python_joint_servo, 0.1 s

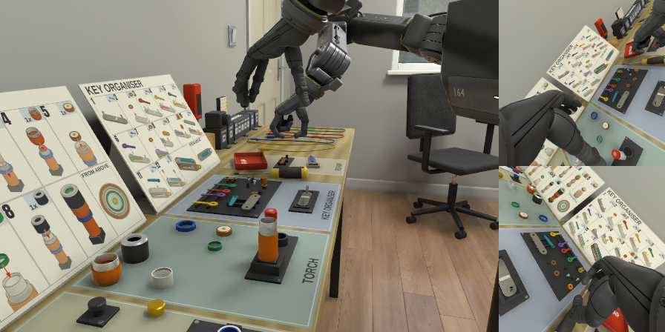R joints 113 61 -126 135 47 -66 91, 447 -209 113, -1 1 -100, 100 -7 -1, 11, tips 14 23 91, 14 56 92, 5 37 63, -8 33 56, -18 33 50. L joints -56 140 61 103 105 -43 15, 540 92 242, 0 0 -100, -72 70 0, 81, tips 13 10 103, 18 -89 104, 3 -90 105, -11 -90 102, -24 -88 86. Torso joints 675. Base. Camera 661 693 307, -12 -95 -27, -99 13 -1
right.servo_j([1.976, 1.061, -2.201, 2.364, 0.829, -1.159, 1.582])
right.gripper.move(0.011)
right.move_thumb(0.014, 0.023, 0.091)
right.move_index(0.014, 0.056, 0.092)
right.move_middle(0.005, 0.037, 0.063)
right.move_ring(-0.008, 0.033, 0.056)
right.move_little(-0.018, 0.033, 0.050)
left.servo_j([-0.982, 2.446, 1.063, 1.798, 1.827, -0.752, 0.258])
left.gripper.move(0.081)
left.move_thumb(0.013, 0.010, 0.103)
left.move_index(0.018, -0.089, 0.104)
left.move_middle(0.003, -0.090, 0.105)
left.move_ring(-0.011, -0.090, 0.102)
left.move_little(-0.024, -0.088, 0.086)
torso.move(0.675)
base.move(0.000, 0.000, 0.000)

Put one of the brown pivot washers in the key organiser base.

right.servo_j([1.877, 0.959, -2.192, 2.259, 0.769, -1.132, 1.661])
right.gripper.move(0.012)
right.move_index(0.014, 0.056, 0.091)
right.move_middle(0.005, 0.037, 0.062)
right.move_ring(-0.008, 0.034, 0.056)
right.move_little(-0.018, 0.032, 0.050)
left.servo_j([-0.982, 2.446, 1.063, 1.797, 1.827, -0.752, 0.257])
